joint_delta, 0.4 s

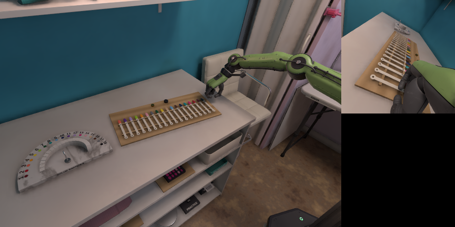R joints -51 106 37 57 106, 414 -698 44, 2 6 -100, 100 4 2, 6, tips 18 32 106, 18 62 108, 6 44 74, -10 40 66. Torso joints 566. Base. Camera 901 89 659, -23 -73 -64, -96 27 4

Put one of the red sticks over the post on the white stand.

R499501500500501500t500500500i500500500m500500500r500500500 B537501523
